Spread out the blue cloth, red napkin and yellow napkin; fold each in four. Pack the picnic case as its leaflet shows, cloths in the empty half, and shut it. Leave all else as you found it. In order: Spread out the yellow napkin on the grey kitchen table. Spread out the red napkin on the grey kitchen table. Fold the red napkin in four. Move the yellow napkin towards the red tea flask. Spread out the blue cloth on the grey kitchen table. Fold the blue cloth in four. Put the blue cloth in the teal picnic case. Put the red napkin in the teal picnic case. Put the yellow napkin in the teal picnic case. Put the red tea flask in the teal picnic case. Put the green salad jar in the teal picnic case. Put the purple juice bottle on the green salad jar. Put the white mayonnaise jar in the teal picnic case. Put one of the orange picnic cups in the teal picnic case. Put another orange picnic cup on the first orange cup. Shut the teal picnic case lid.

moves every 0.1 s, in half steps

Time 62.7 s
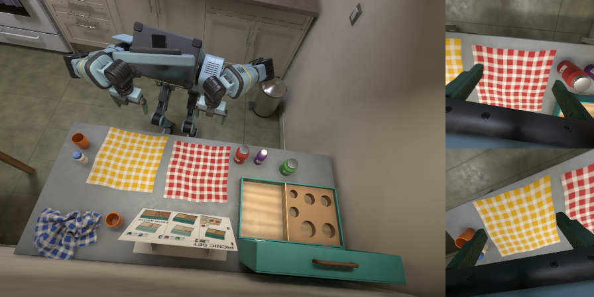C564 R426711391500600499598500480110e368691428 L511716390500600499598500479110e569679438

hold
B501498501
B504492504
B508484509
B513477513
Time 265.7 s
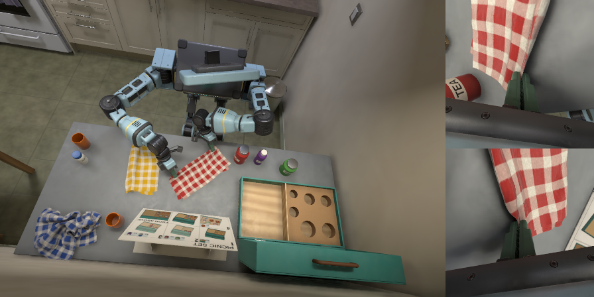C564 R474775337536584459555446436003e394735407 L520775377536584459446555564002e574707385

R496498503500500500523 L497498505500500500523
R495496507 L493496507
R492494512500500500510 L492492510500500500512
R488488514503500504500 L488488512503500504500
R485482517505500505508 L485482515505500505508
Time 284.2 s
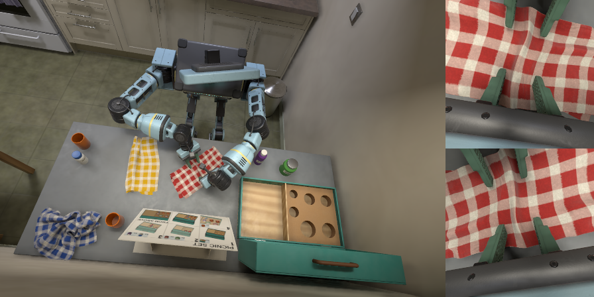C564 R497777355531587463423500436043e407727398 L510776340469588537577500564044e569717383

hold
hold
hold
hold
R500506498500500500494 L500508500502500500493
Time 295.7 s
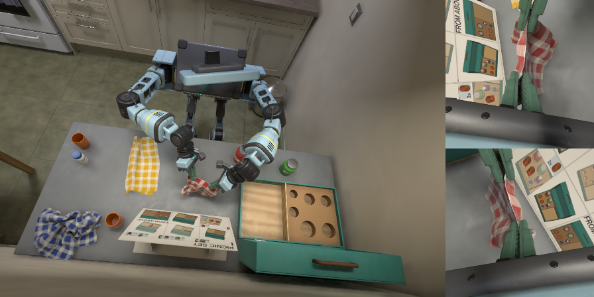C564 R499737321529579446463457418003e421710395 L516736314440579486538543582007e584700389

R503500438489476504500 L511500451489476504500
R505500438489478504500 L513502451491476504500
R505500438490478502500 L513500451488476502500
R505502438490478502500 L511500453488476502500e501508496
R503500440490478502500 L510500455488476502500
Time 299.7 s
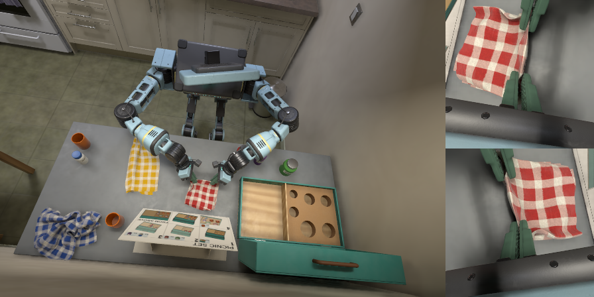C564 R501773331546582467493466406002e413732395 L520772330449582474507534594007e605708392

R501520528 L504522530508500499500
R500514520504502499500 L504514520
R498510513504502499500 L502508512504500499500
L499504506502500500495
R501502504
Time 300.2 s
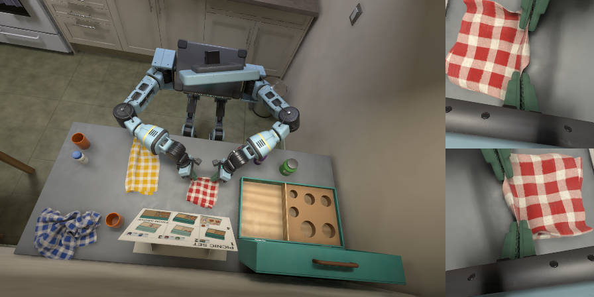C564 R501775335546583469493469405003e412733395 L520774334449583476507531595003e606708393

hold
hold
hold
hold
R500500500500500500512 L500502502500500500513
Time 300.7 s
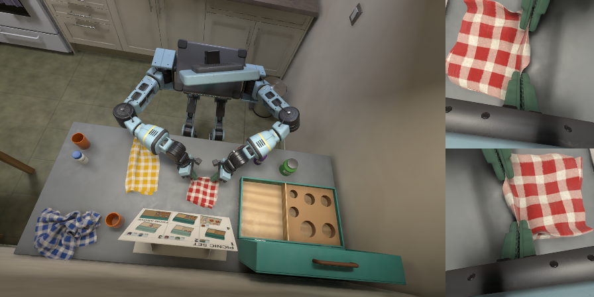C564 R501775335546583469493469405004e412733395 L520774334450583476507531595004e606708393

R501500504502500500521 L501502504502500500522
R501500508504500499500 L501498506504500501500
R500498512508500499506 L501500514508500500506
R501494516512500500500 L501496518512500500500
R502490520516500499506 L500492522518500499507
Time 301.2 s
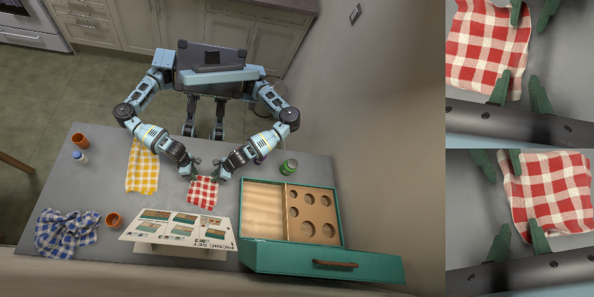C564 R501775338547585475492476403035e412733395 L521774337450585482507524597036e607708393

R502484522518500499500 L500482520518500499500
R502476522520500498508 L500474520518500499508
R503462518520500498500 L501460516520500498500
R500448510518500499508 L500448510520500498508
R491434504516498499500 L491434504516500499500e477476498
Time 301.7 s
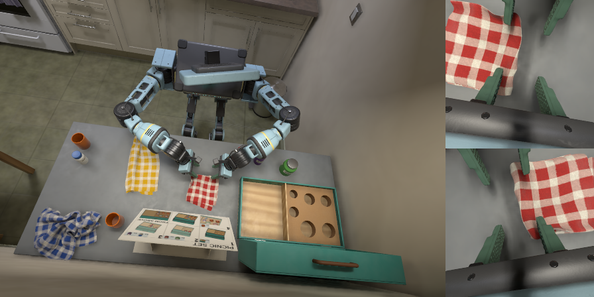C564 R501765343548587490492493401051e414729395 L521764341451587498507507600052e606707393

R480422504514498499503 L480424500514500499503e467468498
R468418504510500498500 L465418500510500498500
R460422502506500499500 L460422502506500499500
R462438501 L462438503
R474458501 L474458501
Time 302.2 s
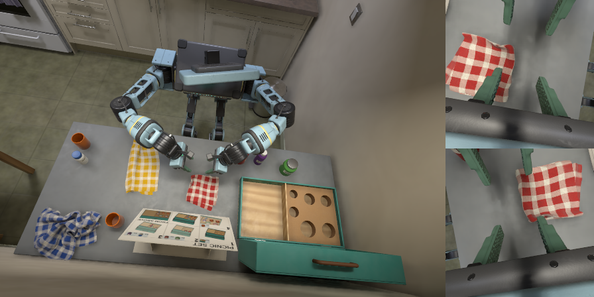C564 R493746344549587496493500400054e413721396 L512745342452587503507500600055e596699392

R486480501 L486480501
hold
hold
hold
hold
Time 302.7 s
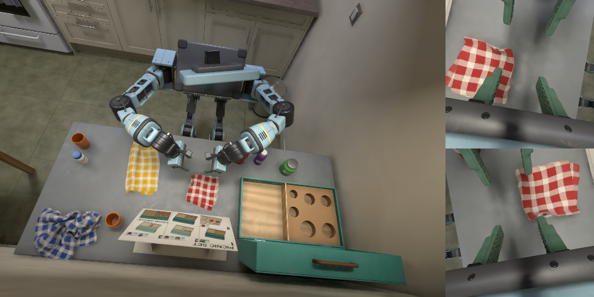C564 R492744344548587496493499400054e412720397 L511743342452587503507500600055e595698392

hold
B500496500
B500490500
B499483500
B499477500
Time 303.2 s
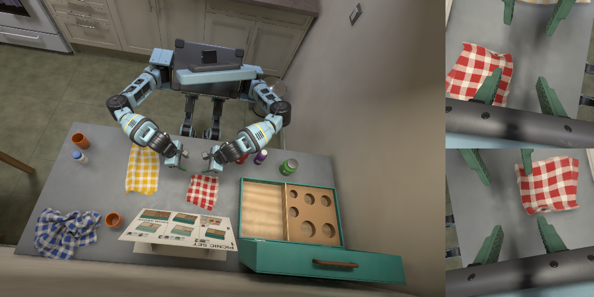C564 R487744344548587496493500400054e408720397 L506743343451587503507500600055e591698393

B499472501
B499468501
B499466501
B499466501
B499467501
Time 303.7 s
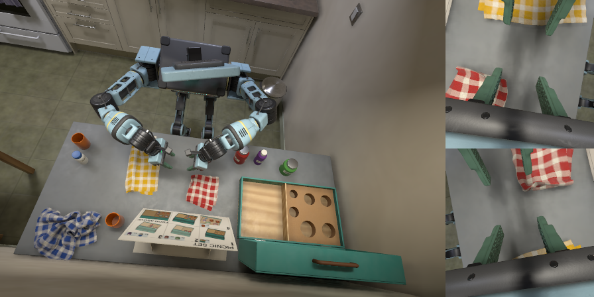C564 R470744345548587496493499400054e392720398 L489743344452587503507500600055e574698394

B499470500
B499474500
B499479501
B500485501
B500492500
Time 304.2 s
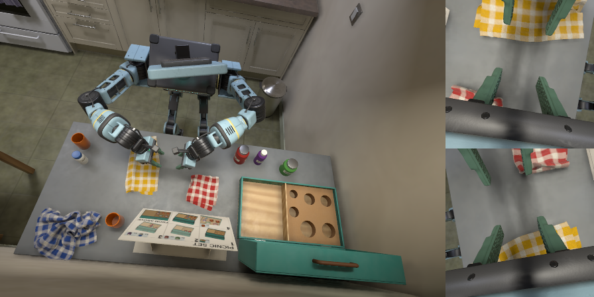C564 R458744346549587496493499400054e379720399 L478743345452588503507501600055e562698396

hold
hold
hold
hold
hold
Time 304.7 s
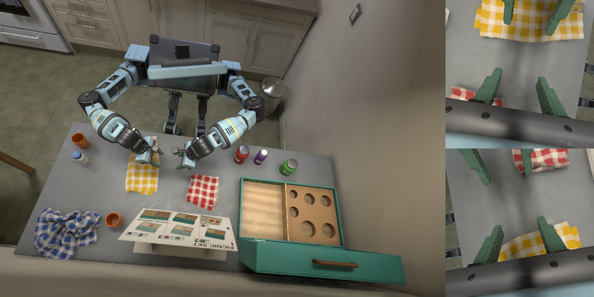C564 R458744346548587496493499400054e378720399 L478743345452587503507500600055e561698396

R493502505 L493502505
R482506512500498500500 L482504512500498500500
R467510518500494500500 L466508523500494500500
R454512525500492500500 L453514531500492500500e489504494
R447514530500492500500 L448516536500494500500
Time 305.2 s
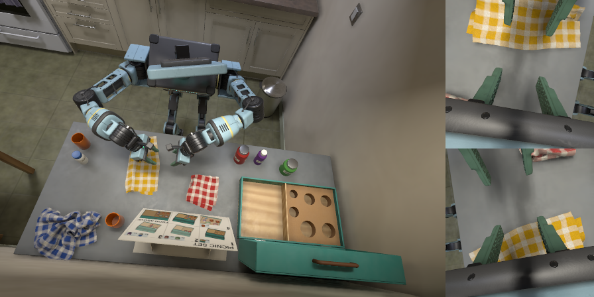C564 R450746351548587498497499400054e372722402 L470746350451587501503500600055e559698395

R445516531502492500500 L446516537500494500500
R445516531502492500500 L444514537500492500500
R445516531500492500500 L444514537500492500500e477502494
R445516533500492500500 L446514537500492500500e472506491
R445516533502492500500 L446516535502492500500e467496496
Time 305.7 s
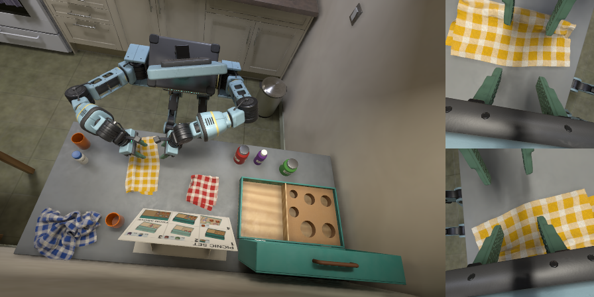C564 R436751359549587502505499400054e359726410 L455750360452588498496500600055e552697394

R445516531502492500500 L444514537500492500500e461492497
R445516531500492500500 L444516537500492500500e464502495
R447516530500492502500 L446516537500494500500e460502495
R451514530500494502500 L451514532500494502500
R463510521502496500500 L464510525500494500500
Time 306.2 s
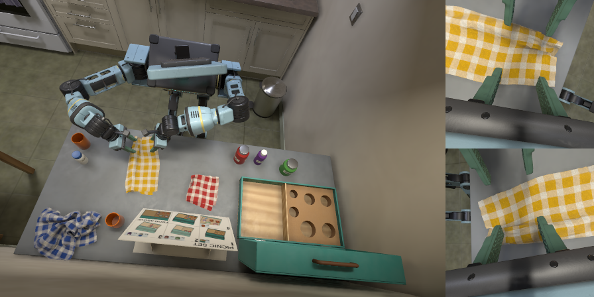C564 R422755367548588505511500401054e349729420 L441754370452587495489500599055e542696393

R476506515502496500500 L477506517500496500500e481502497
R489504506 L489502508
hold
L500500500
hold
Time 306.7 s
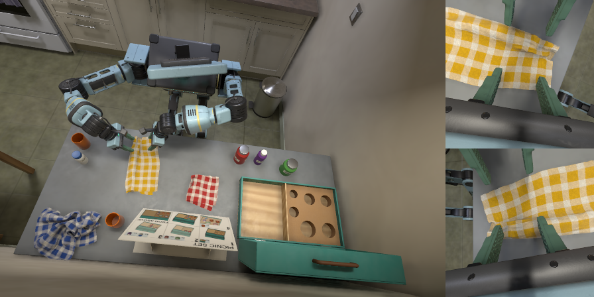C564 R420756369548587506512500401054e347730423 L439754371452588494488500599055e540696393

R500500500 L500502500
R499506504500502500500 L499506504
R496512509500504498497 L495512507500498500496
R493520516500508498500 L490520514500496502500
R492526522500512498500 L487526519500496502500
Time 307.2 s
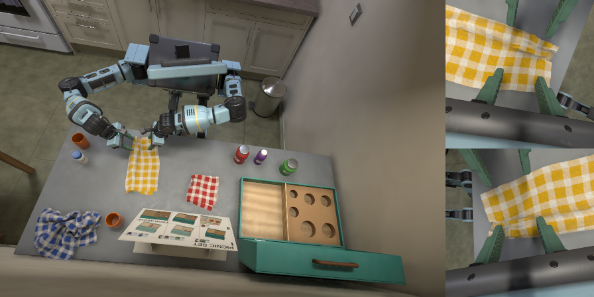C564 R419759371549587504508500400051e345731425 L438758373451587493486500599051e539696393

R490530524500514498500 L488530523500496502500
R490530524500514498495 L488532523498496502495e489506498
R490532524500514498500 L486532523498496502500
R490532524500514498500 L488532521500494502500
R492532522500512498500 L489530518500496502500
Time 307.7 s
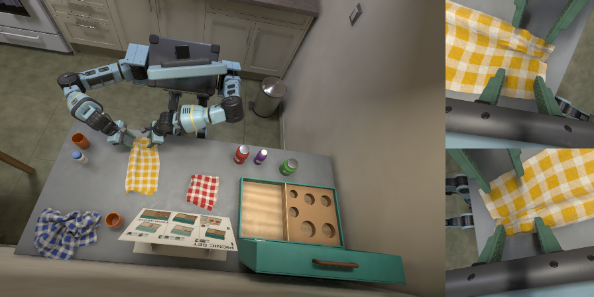C564 R416767378551586497495500400046e339735435 L434766379450586491482500598046e535697393

R493534518500510498500e484502532 L491534516500498502500
R496538511 L495538507
R497538505 L498536502
R498530500 L500530502
R500520500500500500497 L500520502
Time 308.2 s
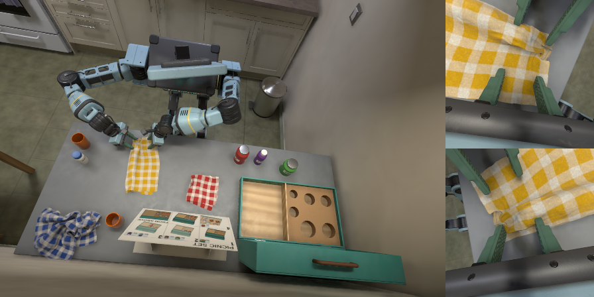C564 R415776380551586495492500400046e336736440 L433775381450586491481500598046e532699392

R500510500 L500510500
hold
L500500500500498500497
hold
hold
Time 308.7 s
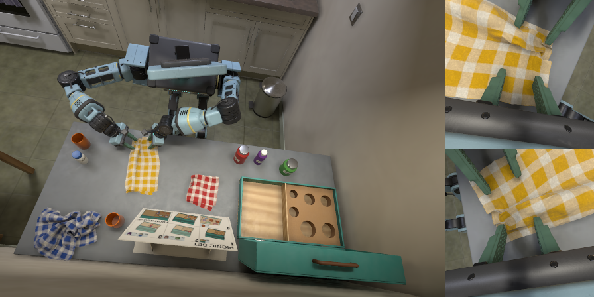C564 R415776380552586495492500400043e336737440 L433776381450586490480500598043e532700392

hold
hold
R500504500 L500502498
L500506498
L500506500500500500503
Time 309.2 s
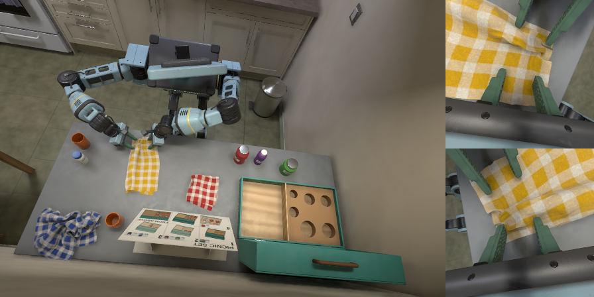C564 R415776380552586495492500400043e336737440 L433776380450586490480500598043e532700392

hold
hold
L500504500500500500497
hold
hold
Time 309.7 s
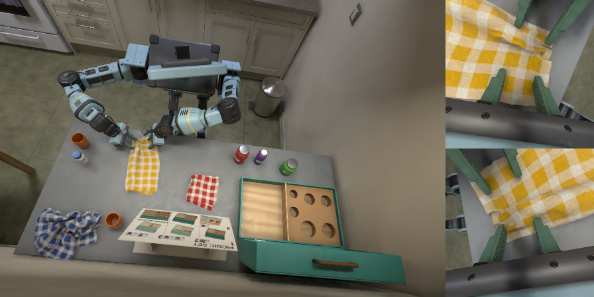C564 R415777380552586495492500400043e336737440 L433776381449585490481500598043e532699392

L506504501502504500500
L513504502502506500500
L514504501500506498500
L514504501500506498503
L515504503502506500503
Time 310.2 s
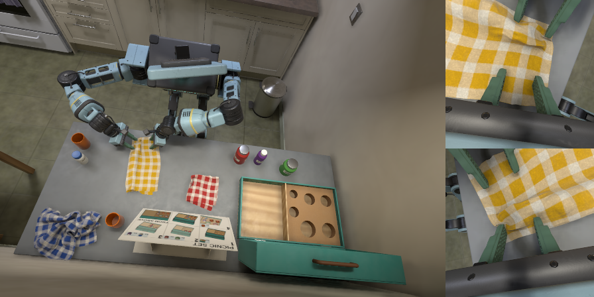C564 R415776380552585495491500400043e336737440 L436776381449586492485500599046e535701391

L517504503502508500503
L515504503500508500497
L514504501500506500500
L514504501502506498500
L515504503502508498500
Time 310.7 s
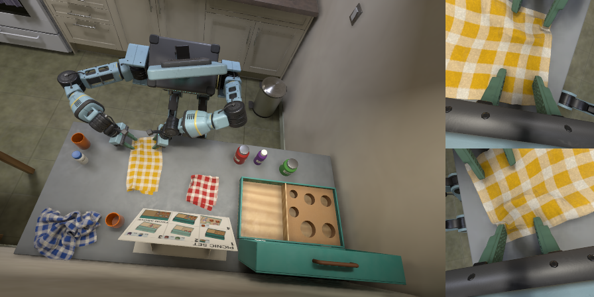C564 R415777380552586495491500400043e336737440 L440776381449586496492500600043e540703390

L515504503
L515504503500506500500
L515504503500508500503
L514504501502508500500
L510504500
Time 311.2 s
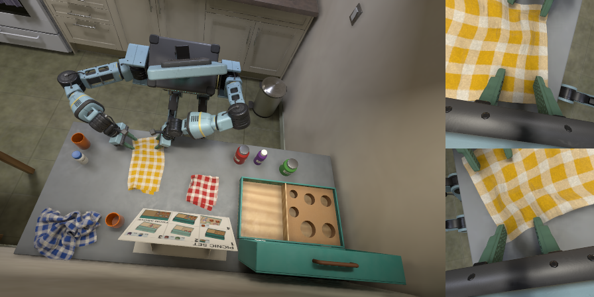C564 R415777380552586495491500400043e336737440 L443776382448585499498500600046e544705390

L504504501500500498497
L502504502500500498500
hold
hold
hold
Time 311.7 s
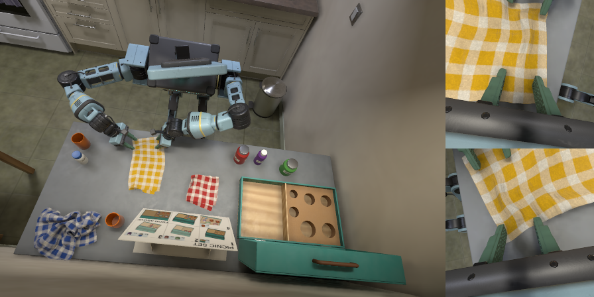C564 R415777380552586496491500400043e336737440 L444776382448585499498501600043e545705390

R500494500 L500496500
R502484498 L502484498502500498503
R503468493 L500470492
R505460485500498500504 L499462486500498500504e505486505
R511466471500494502500 L501466471e503490504
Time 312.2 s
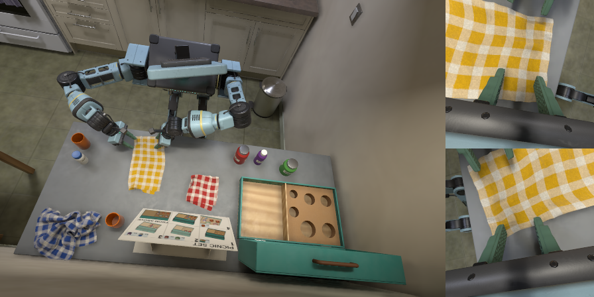C564 R416770377551586496493500400048e337735438 L444769380449586499498500600047e546703390

R515478459500492502506 L500474459500496498500
R517486450500490502500 L501484449
R519486448500490502500 L500486445500496498505
R519486448500490502500 L500488445500496498500
R519486448498490502504 L500488445500496498500
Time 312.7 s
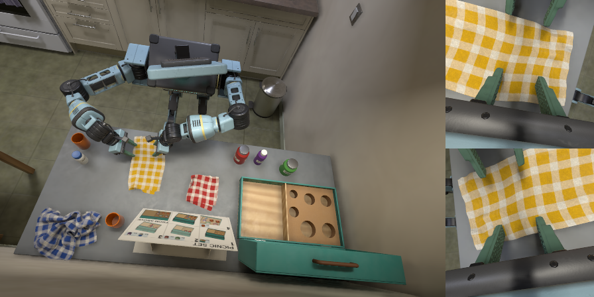C564 R421766364550587501502501400054e346734424 L444765366450587497494500600052e544705389

R517488448498490502500 L500486445500496498500
R517488450500490502500 L500486447500496498503
R513490461500492502500 L500490459500496498500
R509494474 L501494473
L500496488
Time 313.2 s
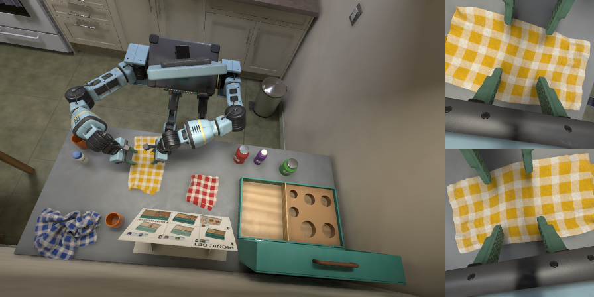C564 R424763354548587505509500400054e355733414 L444762356452588496492500600055e541708388

R502500498
hold
hold
R494510501500502500500 L496510499500502500500
R490522502500506500500 L494522499500506500500
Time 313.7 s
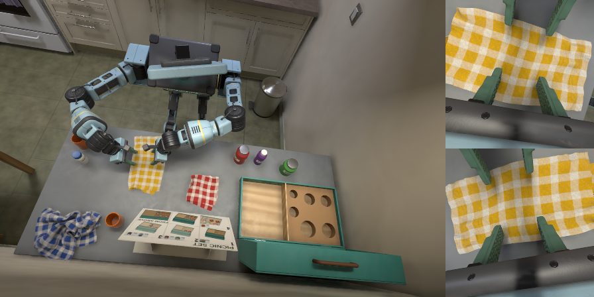C564 R424764354548587504507500400054e355733414 L443763355452587496493500600055e540708388

R486532503500510500500 L489532498500510500500
R487536505500510500500e483508517 L489536496500510500500
R489538504500508500500 L491538498500508500500
R491538504500508500500 L494538499500506500500
R494534501 L496534499500504500500
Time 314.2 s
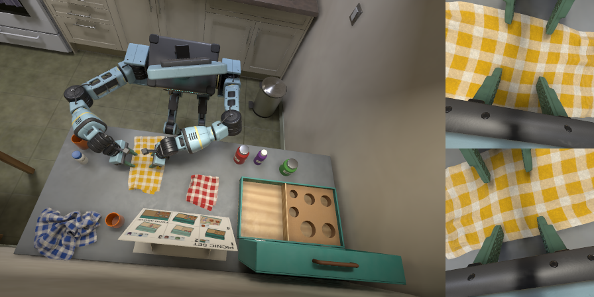C564 R421774355548587500499500400054e351736418 L441773355452588500500500600055e537715386

R498526500 L498528500
R500516500 L500516500
hold
hold
hold
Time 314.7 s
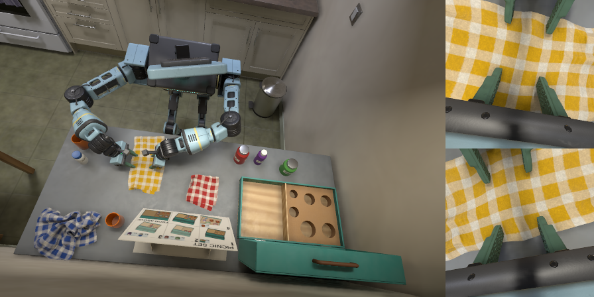C564 R421776355549587500499500400054e350738418 L441776355452588500501500600055e537717386

R500504500 L500504500
R500506500 L500506500
hold
hold
R500506500500500500495 L500506500500500500494
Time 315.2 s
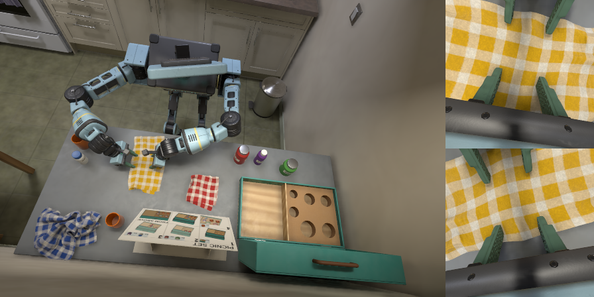C564 R421777355549587499499500400054e350738418 L441776355451587500501500600054e537718386

hold
hold
L502506500502500498497
hold
hold
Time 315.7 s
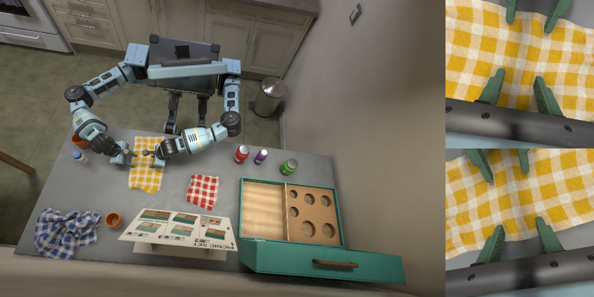C564 R421776355549587499499499400049e350738418 L441776355451587500501500600047e537718386

hold
hold
hold
L500506500500500500503
Le498496500
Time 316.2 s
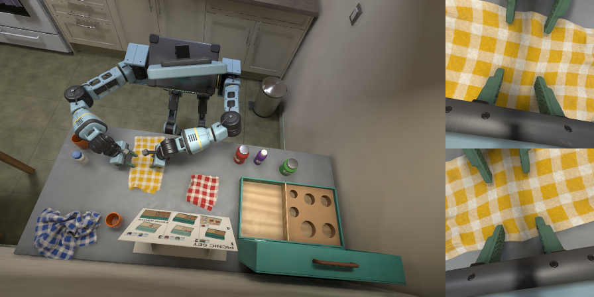C564 R421777355549587499499499400049e350738418 L441776355451587500501500600049e537718386

hold
hold
hold
hold
hold
